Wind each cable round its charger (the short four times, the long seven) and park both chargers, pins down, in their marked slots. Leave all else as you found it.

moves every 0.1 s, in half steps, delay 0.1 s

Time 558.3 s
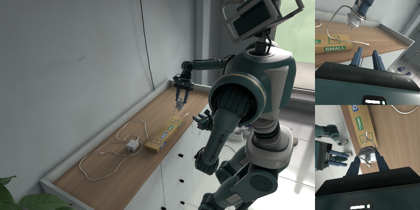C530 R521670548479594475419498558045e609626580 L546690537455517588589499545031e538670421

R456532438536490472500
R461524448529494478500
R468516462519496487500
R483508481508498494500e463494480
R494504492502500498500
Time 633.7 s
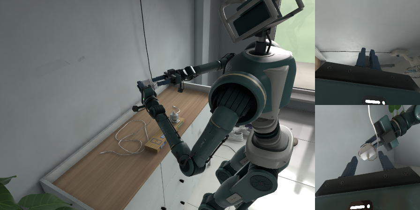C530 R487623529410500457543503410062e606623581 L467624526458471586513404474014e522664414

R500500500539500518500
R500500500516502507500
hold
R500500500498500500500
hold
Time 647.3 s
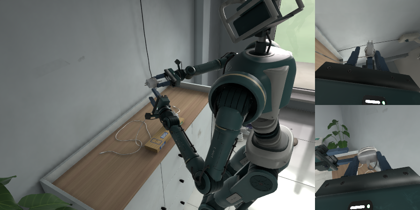C530 R487623529410500457459470586052e606622581 L483631511460473587525405482044e536668398

L478480533518506473500
L484486533
L491494521
L496498506500498500500
L500500500
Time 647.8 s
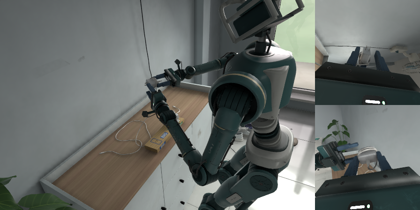C530 R487623529410500457459470586052e606622581 L479628518458471586512404473044e534668407

hold
L498500502498500502483
L492494508495496510500
L485488519491494519500
L478484533489494521500
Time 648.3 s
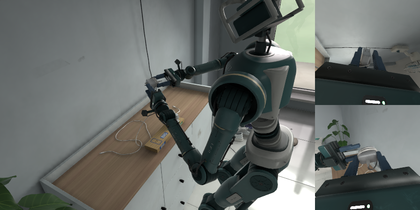C530 R487623529410500457459470586052e606622581 L478627519458471586518405476028e533668408

L472482542491494519500
L480486535495496510500
L489492523
hold
hold
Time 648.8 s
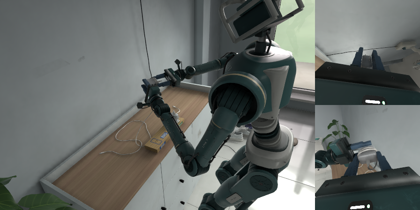C530 R487623529410500457459470586052e606622581 L473624527458471586529406482027e527666416

L500500500
L500500500500500500473
hold
hold
hold
hold
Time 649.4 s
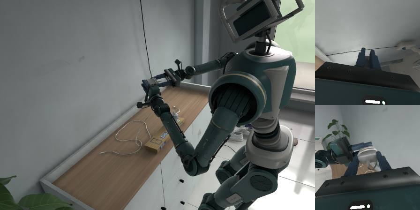C530 R487623529410500457459470586052e606622581 L473623527458471586529406482014e526666416

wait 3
R502498498498500500514
R502496498498500500526
R500496498
hold
hold
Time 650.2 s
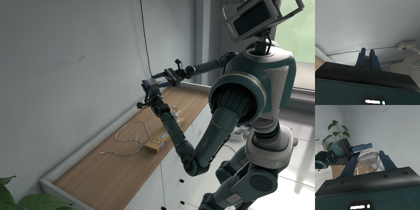C530 R487623529410500457459471586077e606621581 L473624527458471586529406482014e526666416

R500500500504500502500
R500500500514500507500
R500500500529498514500
R500500500554498527500
R500500500574498538500
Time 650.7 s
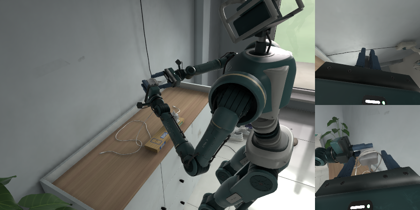C530 R487623529410500456461454580078e606623581 L473624527458471586529406482013e527666416

R500500500589500545500e501524490 L498500500
R498500500595500547500 L498502498502500498500
R498498498574500536500 L496502498502502496500
R500498498549502523500e502516492 L496502498502502496500
R500498500537504516500 L494502498502502498500
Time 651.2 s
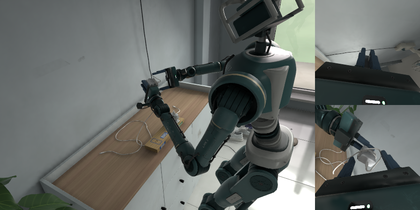C530 R487623529410500456486405527078e607627579 L472624527458470586527406481014e527666416

R500502500533504514500e503538482 L494502496502502498500
R500500500533504514500 L494502496502502496500
R500500500537504516500 L492502496502500494500
R500500500562504527500 L488504497504502492500
R500500500590502539500 L482508495507504488500
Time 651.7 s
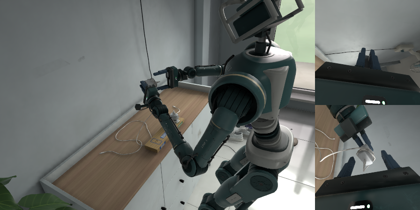C530 R487623529408501460501400494078e607634576 L470625526458471586524405479013e525666415

R500500500605500544500 L478508493507506488500
R500500500605498544500 L479506491505506488500
R500500500603494546500 L488504495504502492500
R500500500603490550500
R502500502603490550500
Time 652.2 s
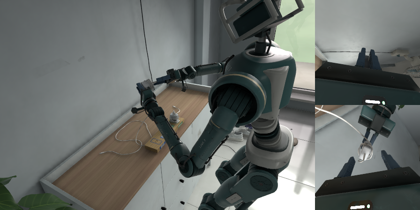C530 R487623529409501460537463415078e606625580 L466627525458471586513404474013e522664413

R502500500603494550500
R500500498603496552500
R500500500603498552500
R500502500601500550500
R500500500601502550500
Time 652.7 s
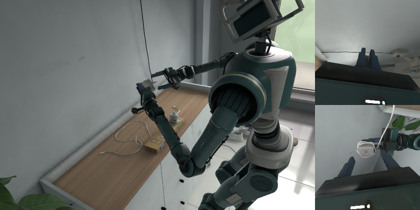C530 R487623529410499455536557426078e606622581 L466627525458471586513404474013e522664413

R500500500603502552500
R500500500603500552500
R500500500603500552500
R500498500603500552500
R500500500603500552500
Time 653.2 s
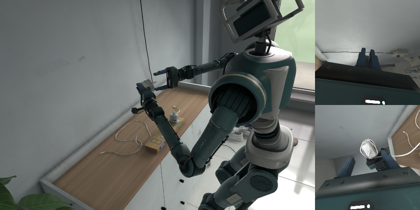C530 R487623529410499456489597521078e606623581 L466627525458471586513404474013e522664413

R500500500601500550500
R500500500601502550500
R500498500603500552500
R500500500603500552500
R500502500603500552500
